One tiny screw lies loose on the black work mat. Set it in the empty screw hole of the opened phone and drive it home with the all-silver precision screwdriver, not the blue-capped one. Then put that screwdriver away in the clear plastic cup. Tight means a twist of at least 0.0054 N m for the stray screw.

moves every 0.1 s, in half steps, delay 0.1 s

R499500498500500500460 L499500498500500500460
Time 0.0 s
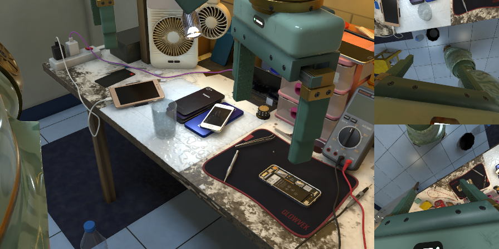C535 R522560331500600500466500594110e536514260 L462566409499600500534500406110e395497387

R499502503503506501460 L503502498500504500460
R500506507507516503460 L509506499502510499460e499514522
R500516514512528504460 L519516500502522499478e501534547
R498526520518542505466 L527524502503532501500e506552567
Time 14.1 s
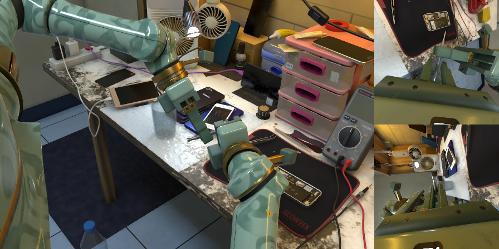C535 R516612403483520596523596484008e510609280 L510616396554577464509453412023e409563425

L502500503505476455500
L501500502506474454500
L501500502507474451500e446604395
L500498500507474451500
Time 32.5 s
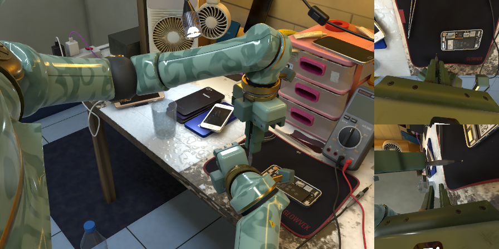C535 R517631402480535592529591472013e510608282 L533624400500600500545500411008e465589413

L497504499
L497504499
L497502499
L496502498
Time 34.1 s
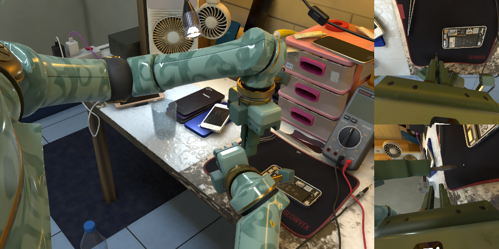C535 R517631402480535592529591472013e510608282 L531625399500600500545500411008e463590414

hold
L500498500
L503496501
hold
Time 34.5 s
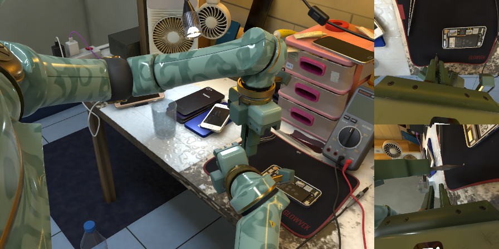C535 R517631402480535592529591472013e510608282 L531625399500600500545500411008e463590414

hold
hold
L497498499
L497494499
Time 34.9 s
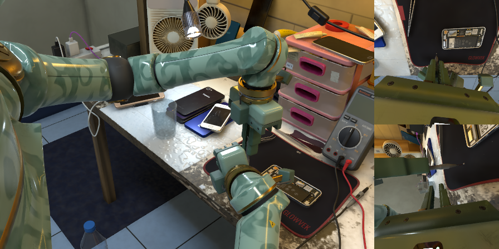C535 R517631402480535592529591472013e510608282 L531625399500600500545500411008e463589414

L497492499
L499492498
L499492498
L499494498
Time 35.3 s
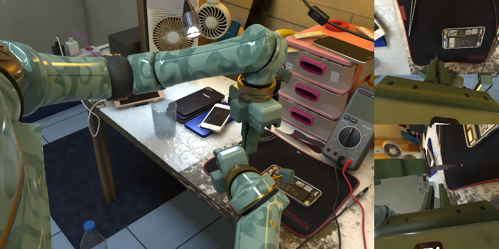C535 R517631402480535592529591472013e510608282 L531624399500600500545500411008e463588414

hold
hold
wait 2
R496498498 L500496500
R494498494
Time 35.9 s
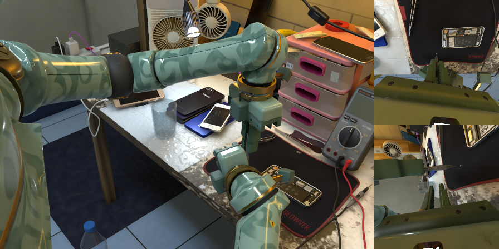C535 R517631402480535592529591472013e510608282 L531623399500600500545500411008e463588414

R488498489 L499494498
R482498483 L499490498
R481496481 L504488500500492500500
R482496483 L512490500500482500500
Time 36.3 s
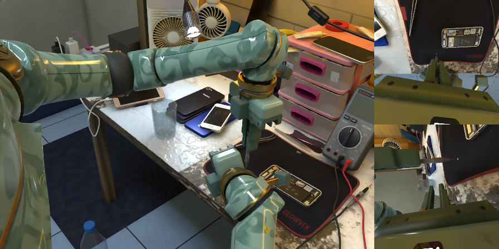C535 R514631399480535592529591472013e510610279 L531622399500600500546500411008e463587415

R484498486 L522492498500466500500
R488498489 L534492498500452500500
R492498491 L541494498500440500500e535488485
R494498494 L546494497502432499500e538490481
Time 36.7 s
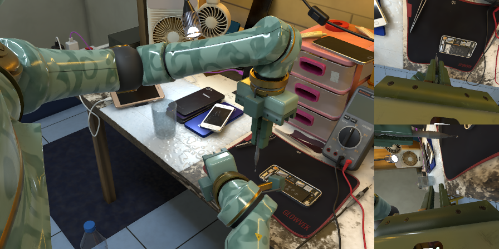C535 R511630397480534592529591472013e510613276 L537620399499600500570500429008e468584414

R495498496 L548494498502428499500e539486480
R495498496 L548494498501426497500e541484479
L547496499501430497500
R496498498 L543498497502438499500
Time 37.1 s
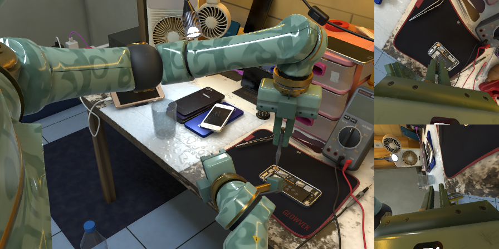C535 R510630396480535592529591472013e510614275 L548620399500600500597500476008e477581409

R496498498 L534502498500450500500
R496498498 L523504500499464498500
L512504500501480497500
L503504498502492499500
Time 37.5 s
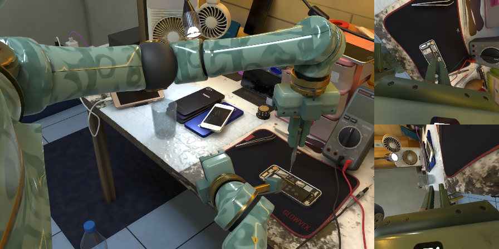C535 R510630395480534592529591472013e510614274 L555620399500600500600500510008e484578405

R499500498
hold
hold
hold
hold
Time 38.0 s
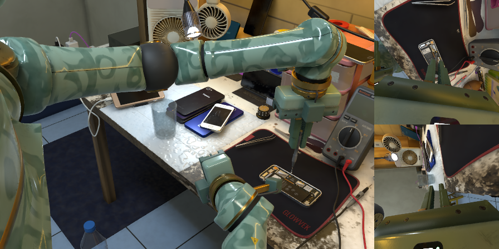C535 R510630395480534592529591472013e510614274 L555621399500600500599500512008e484578404

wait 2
L499502503
L498506504
L498508504
L499506503
L498504501
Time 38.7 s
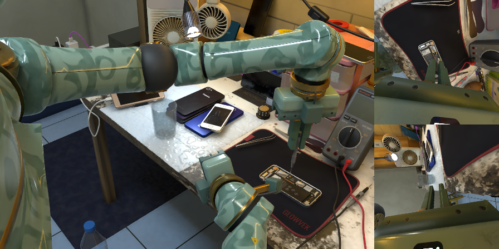C535 R510630395480534592529591472013e510614274 L555622399500600500599500512008e484579404

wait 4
L500498500
hold
L499500498
L499502498
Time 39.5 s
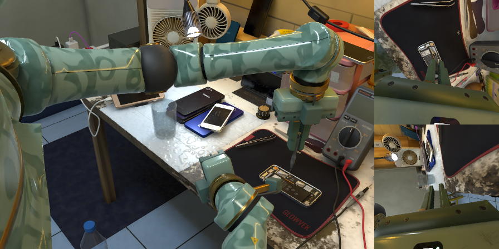C535 R510630395480534592529591472013e510614274 L555623400500600500599500512008e484579404

L500502500
hold
L499500498
L499502498
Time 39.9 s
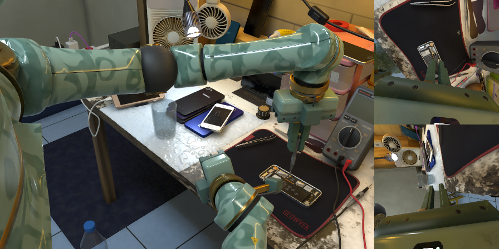C535 R510630395480534592529591472013e510614274 L555624400500600500599500512008e484579404

hold
hold
hold
hold
hold
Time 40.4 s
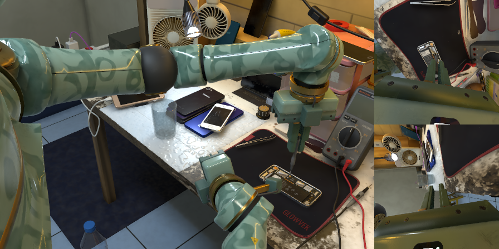C535 R510630395480534592529591472013e510614274 L555624399500600500599500512008e484579404

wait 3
L500498500500516500500
L500500500500556500500
L501500497500590500500
L501502497500604500500
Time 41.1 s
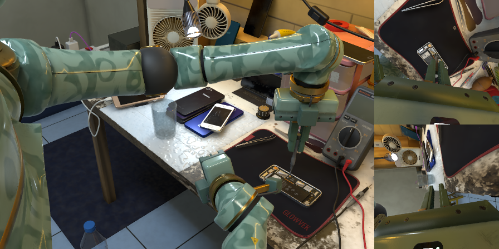C535 R510630395480534592529591472013e510614274 L555624400500600500599500483008e484580404

L499502498500588500500
L499502498500546500500
L498500501498514501500
hold
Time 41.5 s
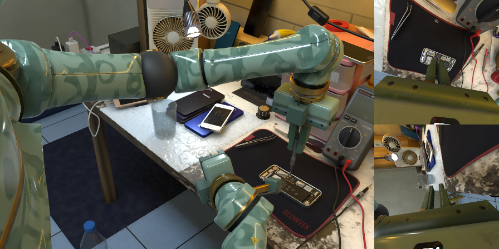C535 R510630395480534592529591472013e510614274 L555624399501600500578500437008e484582403

hold
L500500500
hold
hold
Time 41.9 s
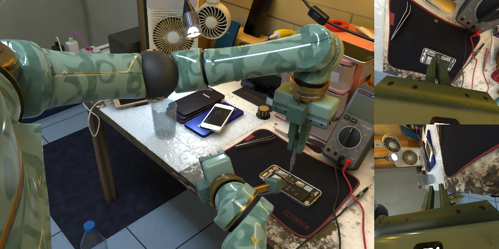C535 R510630395480534592529591472013e510614274 L555624399500600499578500437008e484581403

hold
L499500498502516499500
L499502498502556499500
L501502497500590500500
L502500496501604502500
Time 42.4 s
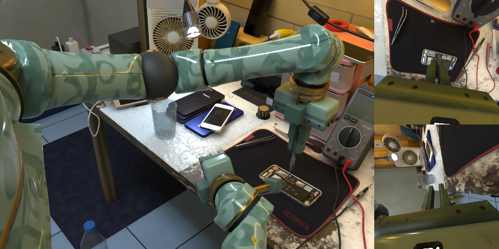C535 R510630395480534592529591472013e510614274 L555624399501600500565500424008e484582403

L501500497500606500500
L500502496500604500500
L499502498500586500500
L499500498500548500500
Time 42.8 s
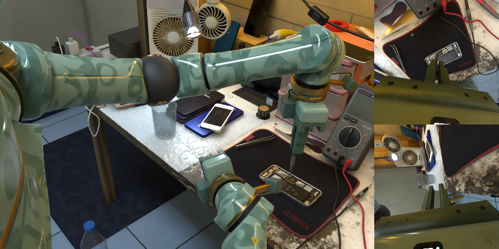C535 R510630395480534592529591472013e510614274 L556624399500600500491500400008e485584401

hold
hold
hold
hold
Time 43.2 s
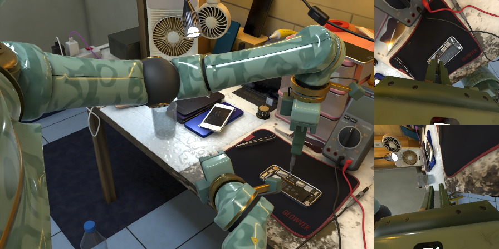C535 R510630395480534592529591472013e510614274 L556624399500600500471500404008e485584401

hold
hold
L499502498500516500500
L499502498500558500500
L497500499500590500500
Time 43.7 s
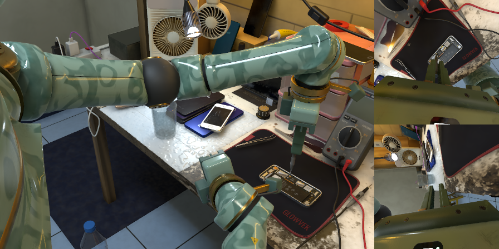C535 R510630395480534592529591472013e510614274 L556624399500600500461500408008e485584401

L498500501498602501500
L499500498501606502500
L498502497502606499500
L499502498500588500500
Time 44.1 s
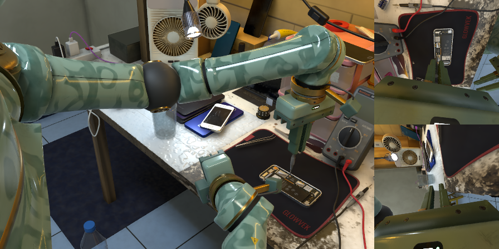C535 R510630395480534592529591472013e510614274 L555624399500600500407500462008e485586399

L497500499500546500500
L499500498500514500500
L500502500
hold
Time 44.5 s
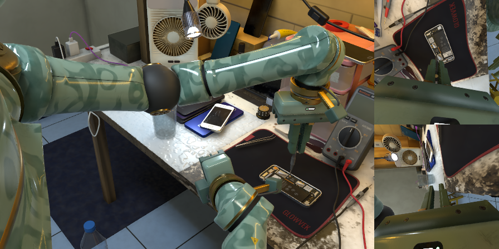C535 R510630395480534592529591472013e510614274 L555624398500600500400500492008e485587399

hold
L499502498500502500500
L499500498500534500500
L499500498500576500500
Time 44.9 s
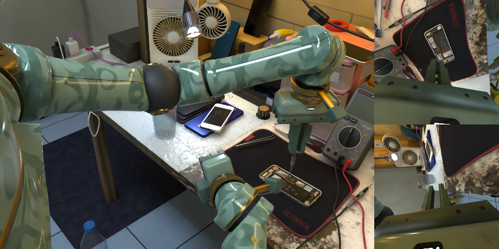C535 R510630395480534592529591472013e510614274 L555624398500600500400500497008e485587399

L499500498500598500500
L497500499500604500500
L497500499500604500500
L500500500498602501500
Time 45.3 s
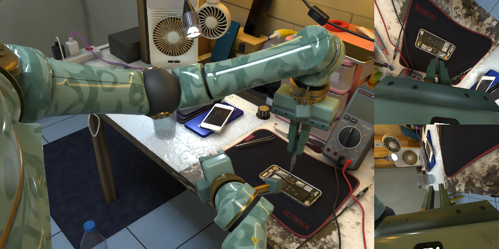C535 R510630395480534592529591472013e510614274 L555624399500600500424500564008e486588398

L500502500498570501500
L500500500
hold
L498502501499500498500
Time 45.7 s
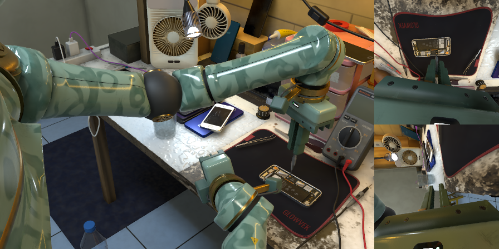C535 R510630395480534592529591472013e510614274 L555624399499600500455500590008e486589397

hold
hold
hold
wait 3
L500500500500516500500
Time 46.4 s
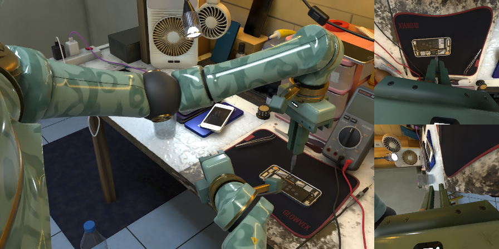C535 R510630395480534592529591472013e510614274 L555624399500600500456501590008e486589397

L498500501500556500500
L498500501500590500500
L498502501502602499500
L498500501500604500500
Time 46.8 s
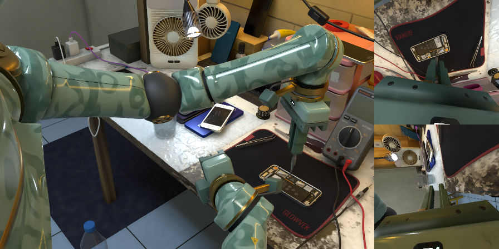C535 R510630395480534592529591472013e510614274 L555624399500600499493501600008e486590396

L498500501500604500500
L498502501500588500500
L500502500500548500500
L500500500
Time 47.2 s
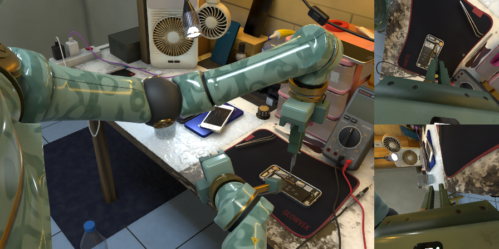C535 R510630395480534592529591472013e510614274 L555624399500600500562500578008e486591395

hold
hold
hold
hold
hold
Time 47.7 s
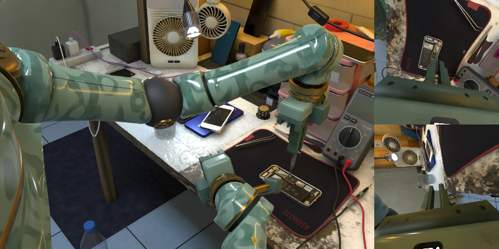C535 R510630395480534592529591472013e510614274 L555624399500600500567500574008e486591394

L500496500
L498494501500492500500
L498492501500454500500e495486515
L499496498500414500500e493480523
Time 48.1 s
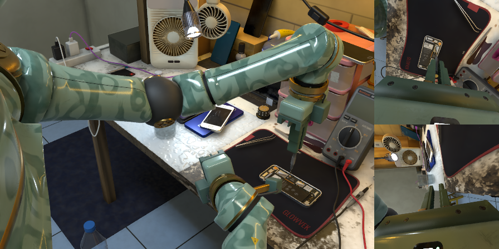C535 R510630395480534592529591472013e510614274 L555623400500600500561500579008e486591395

L499498498500396500500
L499498498500394500500
L500498496502394499500
L500498496502394499500
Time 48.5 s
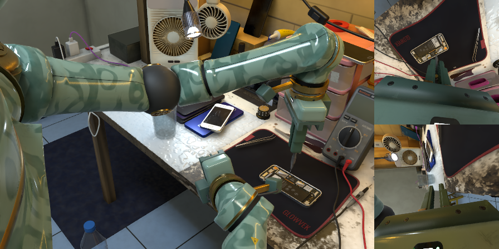C535 R510630395480534592529591472013e510614274 L555623399500600500489500599008e485587399

L501498497500394500500
L499498498499394498500
L500498500500394500500e499492506
L500498500500394500500
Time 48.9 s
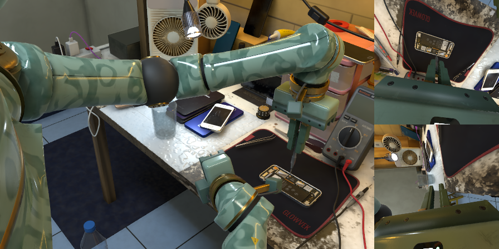C535 R510630395480534592529591472013e510614274 L555623399500600500420500561008e484584401

L502498499500394500500
L502498499500392500500
L502498499500392500500
L500498500500394500500
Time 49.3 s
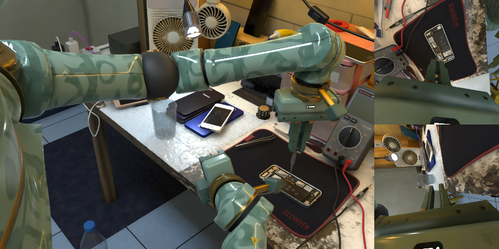C535 R510630395480534592529591472013e510614274 L555623399500600500401500484008e484582403

L501498502500394500500
L500498500500394500500e499492503
L500498500500394500500
L500498500500394500500
